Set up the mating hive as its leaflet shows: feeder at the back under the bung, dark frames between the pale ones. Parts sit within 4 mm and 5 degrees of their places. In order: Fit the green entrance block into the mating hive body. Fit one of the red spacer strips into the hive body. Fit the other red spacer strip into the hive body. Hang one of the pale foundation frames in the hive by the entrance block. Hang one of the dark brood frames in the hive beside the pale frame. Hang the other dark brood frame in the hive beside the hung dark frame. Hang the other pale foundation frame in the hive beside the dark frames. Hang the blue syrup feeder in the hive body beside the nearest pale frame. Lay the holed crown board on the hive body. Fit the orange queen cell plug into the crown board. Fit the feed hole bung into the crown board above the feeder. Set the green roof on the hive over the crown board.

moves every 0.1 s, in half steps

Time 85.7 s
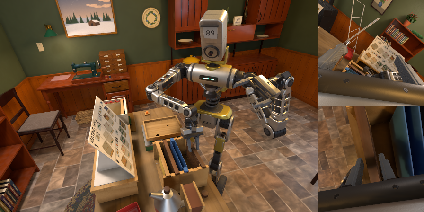C530 R539672419508593465403500477020e486616491 L584583406408507462463461584110e647650429

hold
hold
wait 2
R500482500
R500462500
R500434500
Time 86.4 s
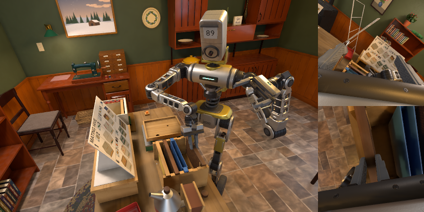C530 R539666419508593465403500477020e486614491 L584583406408507462463461584110e647650429

R500414500
R500398500
R500392500
R498396501
R491408509
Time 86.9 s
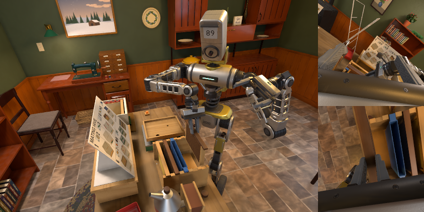C530 R539639420508593465403500477020e485601490 L584583406408507462463461584110e647650429

R468430528
R444452548
R427470566e443486568
R421478572
R420484573
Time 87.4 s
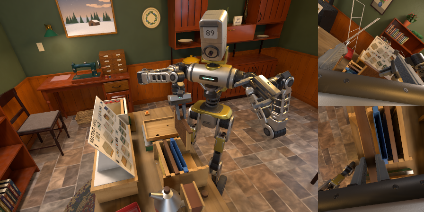C530 R522628435508593465403500477020e473596505 L584583406408507462463461584110e647650430

R418488574
R415490574
R415492574
R418494574
R418494574
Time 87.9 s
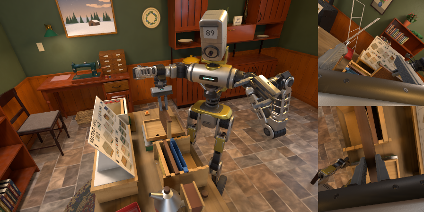C530 R499626455508593465403500477020e463598532 L584583406408507462463461584110e647650430

R418492574
R417492573501502502500
R417494573
R418496574
R417496576
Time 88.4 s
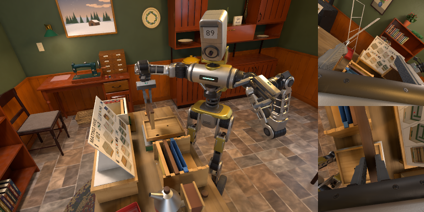C530 R477624476507593465402499478020e463600559 L584583406408507462463461584110e647650430

R415494574
R417496573
R418496574
R418496574500502500500
R418498574
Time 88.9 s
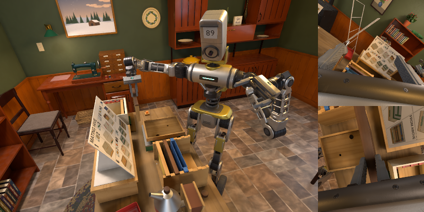C530 R454623496508593465402500479020e469600578 L584583406408507462463461584110e647650430

R417500573
R417498573
R418500574
R418502574
R418504574
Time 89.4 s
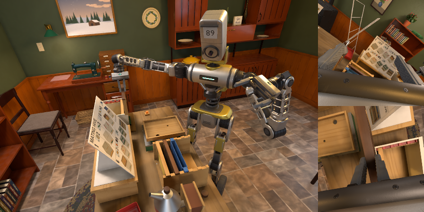C530 R432623516508593465402500479020e473600585 L584583406408507462463461584110e647650430

R419506572
R419510572
R422514567
R439518552
R460518534
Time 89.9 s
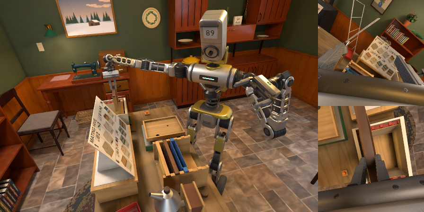C530 R412627534508593465402500479020e471600581 L584583406408507462463461584110e647650430

R482512516
R495504504
hold
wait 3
R500496497
hold
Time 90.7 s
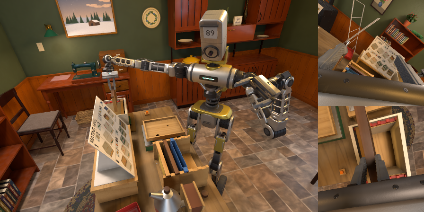C530 R411628535507593465402500479020e470600580 L584583406408507462463461584110e647650430

hold
R500500500
hold
R500504500
R500522500
R501542502
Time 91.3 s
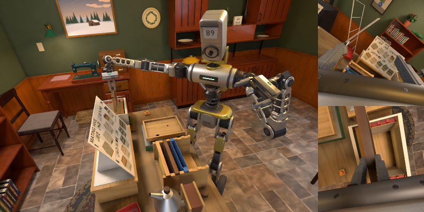C530 R411630534507593465402500479020e470600580 L584583406408507462463461584110e647650430

R501564502
R501578502
R501582502
R501580502
R504566502
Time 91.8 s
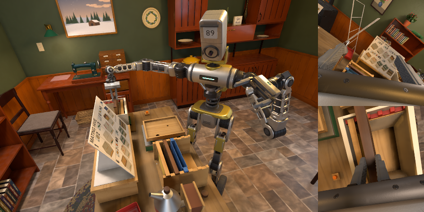C530 R411651535507593465402500479020e473601584 L584583406408507462463461584110e647650430

R505552504
R507540502
R507532502
R504516502
hold
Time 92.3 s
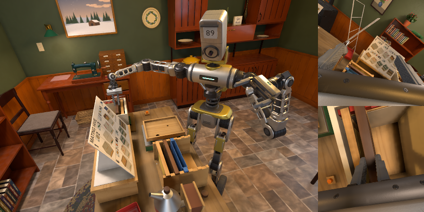C530 R412661535507593465402500479020e473601585 L584583406408507462463461584110e647650430

R502498499
hold
R500500500
R500504500
R500508500
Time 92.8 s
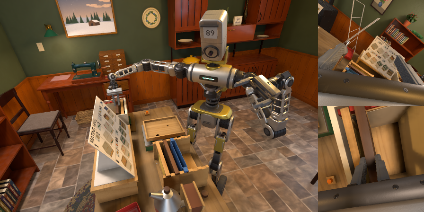C530 R413662535507593465402500479020e473601585 L584583406408507462463461584110e647650430

R500510500
R500510500
R500510500
R500510500
R500512500
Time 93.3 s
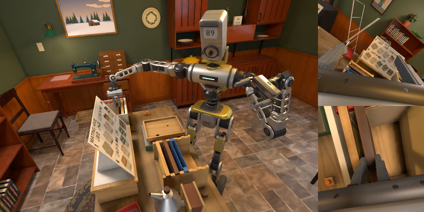C530 R413665535507593465402500479020e473601585 L584583406408507462463461584110e647650430

R500512500
R502510499
R502506499
R500502500
hold
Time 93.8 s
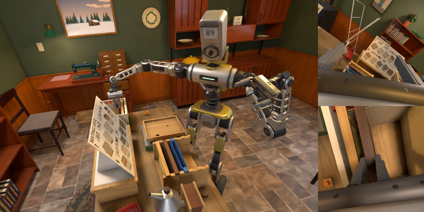C530 R413667535507593465402500479020e473602584 L584583406408507462463461584110e647650430

hold
hold
R500500500501500502510
R500500500501500502504
hold
hold
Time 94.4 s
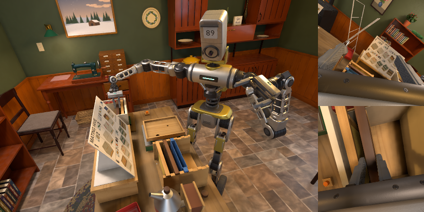C530 R413667535507594466402499479024e473602585 L584583406408507462463461584110e647650430

hold
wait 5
R501478502
R505454496
R520448476
R536456451
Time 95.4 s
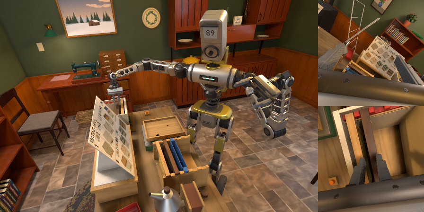C530 R416659532507594466402499479024e474600586 L584583406408507462463461584110e647650430

R549470432501500502500
R560482419501502504503
R564490414502502506500
R564496414504502509500
R562498412504502512500
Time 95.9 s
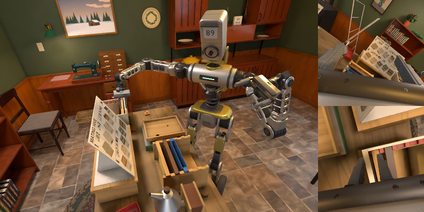C530 R432655510500595468402493480027e474600586 L584583406408507462463461584110e647650430

R562498412503502515500
R562498412503502515500
R564500414502502513503
R562500412500502510500
R562502412499500508503e472522434
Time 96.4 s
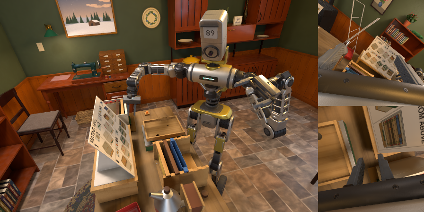C530 R449655486488595470403482481031e468605575 L584583406408507462463461584110e647650430

R564502411498500504500e474520427
R565502413496500501500e478516422
R568504413494498495500e483520423
R568504413494498492500
R568508413496498488500
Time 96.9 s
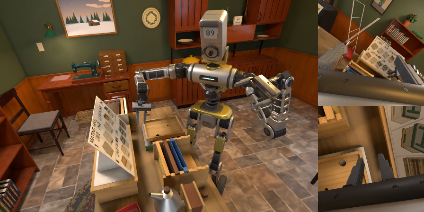C530 R467656462491594466403484481031e462611554 L584583406408507462463461584110e647650429

R568506411495498486503
R568506411495496486500
R570506412495496486500
R570508412495498486500
R568510413496498488500
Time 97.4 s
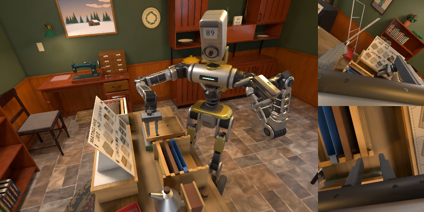C530 R486658437504593463402496479034e465617529 L584583406408507462463461584110e647650429

R568512413497498490500
R568514413499498491500
R565518416
R559522422
R547524439497500500500
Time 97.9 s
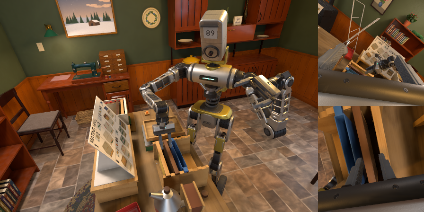C530 R504663415509592463402501478034e475620505 L584583406408507462463461584110e647650429

R529522459
R511514482
R504504495
hold
hold
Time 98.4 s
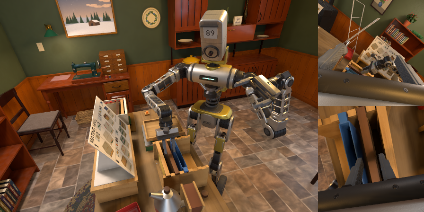C530 R506665411509592462402500478034e479622501 L584583406408507462463461584110e647650429

R500512503
R502524506501498502500
R501530504
R501526502
R500516500
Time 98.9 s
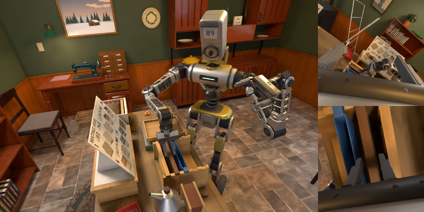C530 R507671412509592462403500477034e480624501 L584583406408507462463461584110e647650429

hold
hold
R500500500498500501466
hold
hold
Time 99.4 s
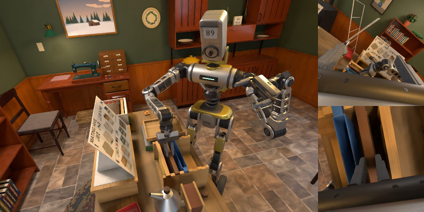C530 R507671412508592462403499477020e480624502 L584583406408507462463461584110e647650429

hold
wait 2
R500484500
R500464500
R500436500
R500418500
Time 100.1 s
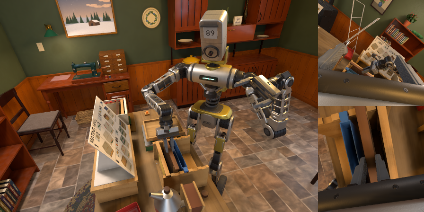C530 R507662412508592462403499477020e479621501 L584583406408507462463461584110e647650429

R500404500
R500398500
R500398500
R496404505
R484424526
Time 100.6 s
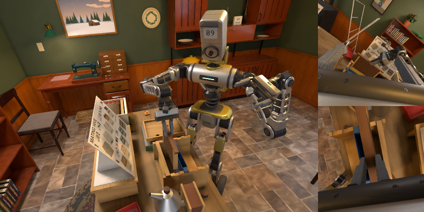C530 R506635413508592462403499477020e478608498 L584583406408507462463461584110e647650429

R469446552
R454466573
R447476583
R445484587
R443488588
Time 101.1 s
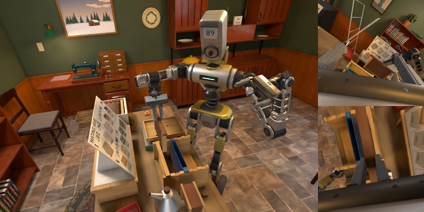C530 R493627434508592461403499477020e468606515 L584583406408507462463461584110e647650430

R442490590502500499500
R440490591
R439492589
R439494586
R439494586500502500500e496490592
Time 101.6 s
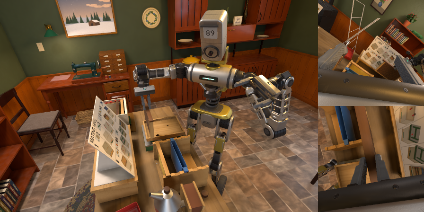C530 R477625458509592462403500477020e462606541 L584583406408507462463461584110e647650430

R438494588e502488595
R436492586
R436494586
R435496584
R435496584
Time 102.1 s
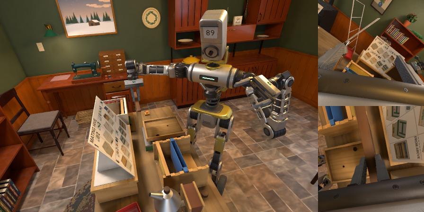C530 R459624482508592461402500478020e464604565 L584583406408507462463461584110e647650430

R435496584
R434496583
R433498581
R433498581
R432498579503502500500
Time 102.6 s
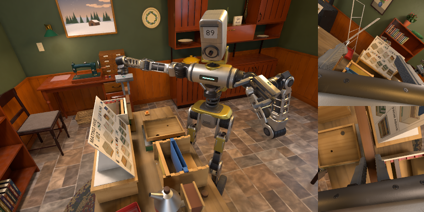C530 R441623504509592462402500478020e471600581 L584583406408507462463461584110e647650430

R431500578
R428502577
R425502577
R423504574
R419506566
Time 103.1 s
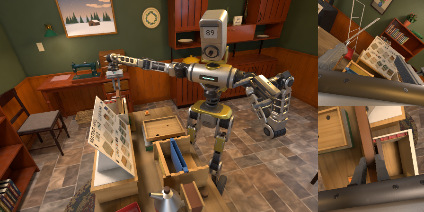C530 R420624525508592462402500479020e472599583 L584583406408507462463461584110e647650430

R414512555
R416518544
R432520525
R451516508
R474508499
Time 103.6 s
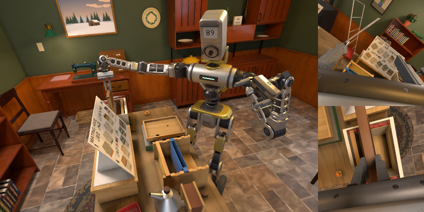C530 R403628533509592462402500479020e465601568 L584583406408507462463461584110e647650430

hold
hold
hold
R502520499
R502544499498500501500
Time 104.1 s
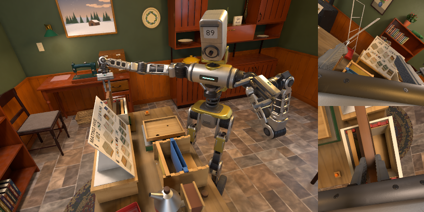C530 R403632533508592463402500479020e465602568 L584583406408507462463461584110e647650430

R500566500
R500576500
R502580499
R503578500498502501500
R504566502
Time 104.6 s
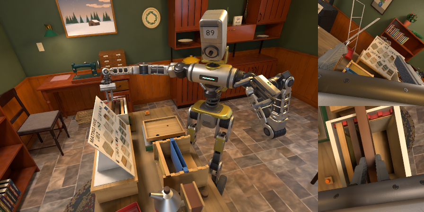C530 R403652533507592461402499479020e468606574 L584583406408507462463461584110e647650430

R505550504500500500500
R507538500
R507532500
R504518502
hold
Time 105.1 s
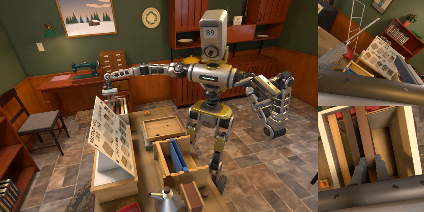C530 R404661533507592461402499479020e469607577 L584583406408507462463461584110e647650430

hold
hold
R501500502
R501506502
R501510502
R500510500501498502500
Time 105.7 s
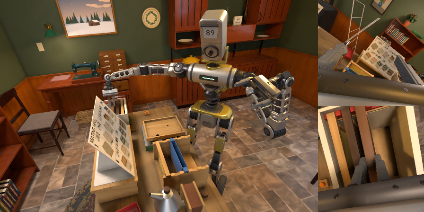C530 R404663534507592461402499479020e469607577 L584583406408507462463461584110e647650430

R500510500
R500510500
R500510500
R500510500
R500512500
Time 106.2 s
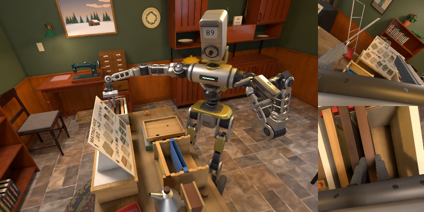C530 R404666533507592462402498478020e469607577 L584583406408507462463461584110e647650430

R501510502
R500506500
hold
hold
R500500500502500499510
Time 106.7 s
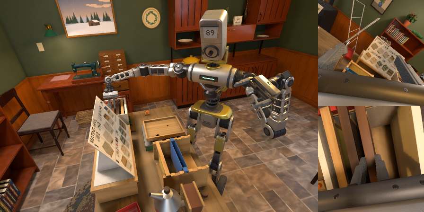C530 R404667533507592462402498478025e469608576 L584583406408507462463461584110e647650430

R501500502500500500504
R500500500500500500500
hold
hold
hold
